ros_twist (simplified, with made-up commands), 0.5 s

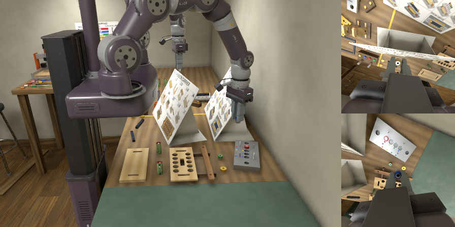R 454 2 1069, -1 0 -100, 46 -89 0, 19. L 251 449 1175, 0 0 -100, 20 -98 0, 19. Base. Camera 193 -939 1488, 0 92 -39, 100 -2 -3

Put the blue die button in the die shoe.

right_twist: {linear: {x: 0.076, y: 0.000, z: -0.151}, angular: {x: 0.00, y: -0.01, z: 1.31}}
right_gripper: {position: 0.009}
left_twist: {linear: {x: 0.001, y: 0.000, z: 0.000}, angular: {x: 0.00, y: 0.00, z: 0.00}}
left_gripper: {position: 0.009}
cmd_vel: {linear: {x: 0.000, y: 0.000}, angular: {z: 0.000}}
